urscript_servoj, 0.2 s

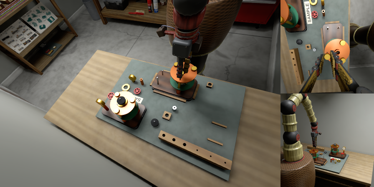R joints -28 0 55 91 0 34 -81, 456 222 217, 0 -1 -100, -95 -32 0, 22. Torso joints 405. Base. Camera 753 421 668, -22 -47 -85, -72 67 -19
servoj([-0.4825, 0.0011, 0.9542, 1.5854, -0.0081, 0.5985, -1.4077])
rq_move(213)
set_torso([0.405])
set_base([0.000, 0.000, 0.0000])

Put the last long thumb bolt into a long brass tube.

servoj([-0.4831, 0.0406, 0.9803, 1.5698, -0.0084, 0.5443, -1.4068])
rq_move(231)
set_base([0.000, 0.000, 0.0001])
